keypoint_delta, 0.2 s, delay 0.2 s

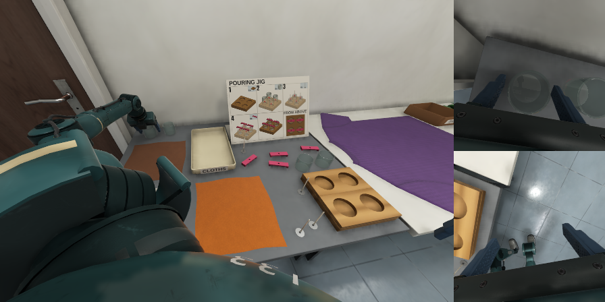R 512 351 94, 0 100 0, 70 0 -72, 110. L -404 428 677, -9 90 43, 98 0 19, 80. Base. Head 46 40. Camera 463, 0 64 76, 100 0 0

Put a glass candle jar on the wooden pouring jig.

L500500500491500498509500501 B500500500
